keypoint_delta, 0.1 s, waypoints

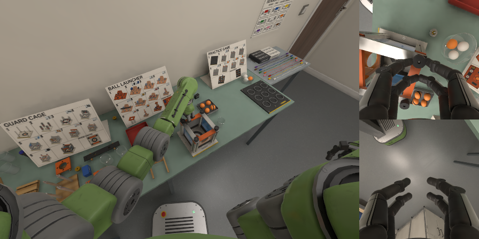R 600 532 165, 0 100 0, 31 0 95, 32, tips 18 -24 146, 18 24 147, -18 24 147, -18 -24 147. L 32 671 486, -1 100 0, -72 0 69, 19, tips 19 17 146, 18 -18 146, -18 -5 141, -18 5 141. Base. Camera 839, 0 81 58, 100 0 0

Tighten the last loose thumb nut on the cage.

R500500499499500497500500505t500500500i500500500m500499499r500500500 L505499489525501497477501502t500474488i500535482m500519490r500481489 B500500500
